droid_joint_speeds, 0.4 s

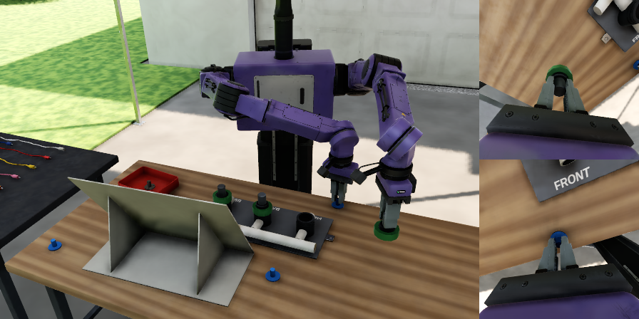R joints 101 -14 70 75 -48 -85 -42, 398 168 31, 0 0 -100, -48 -88 0, 12. L joints 118 6 14 40 13 -95 130, 672 251 161, 0 0 -100, -99 -12 0, 23. Torso joints 727. Base. Camera 1519 24 799, -86 -12 -49, -10 99 -6

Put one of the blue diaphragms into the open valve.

[0.13, 0.05, 0.14, 0.04, 0.15, -0.18, 0.06, 1.00, 0.01, 0.00, 0.00, 0.01, 0.00, 0.01, 0.00, 0.88, 0.000, 0.000, 0.000, 0.000]
